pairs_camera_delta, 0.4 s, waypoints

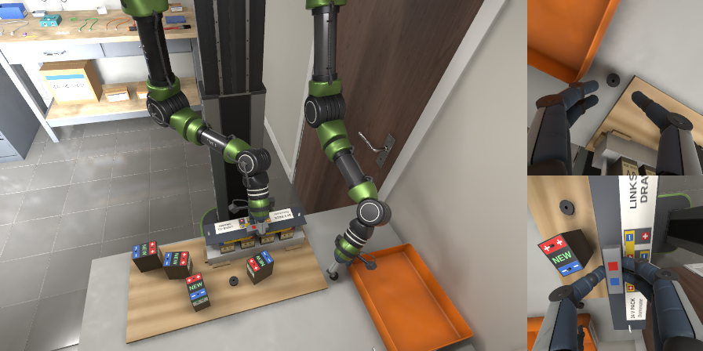R -20 162 864, -5 67 74, -27 -73 63, 18, tips 0 -19 146, 12 16 147, -12 16 147. L 240 288 857, -1 70 72, -76 46 -46, 46, tips 0 32 145, 12 -31 146, -12 -31 147. Base. Camera 901, 4 -68 -73

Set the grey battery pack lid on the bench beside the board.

R: position x=+1 y=-6 z=-7 grip=-18 thumb thumb_x=+0 thumb_y=+41 thumb_z=-27 index index_x=+0 index_y=-34 index_z=-19 middle middle_x=+0 middle_y=-32 middle_z=-18 | L: position x=-11 y=-20 z=-37 rotation rx=-3.7 ry=+37.3 rz=+33.4 grip=+1 thumb thumb_x=+0 thumb_y=+0 thumb_z=+0 index index_x=+0 index_y=+0 index_z=+0 middle middle_x=+0 middle_y=+0 middle_z=+0 | base forward=+0 left=+0 turn_left=+0.0
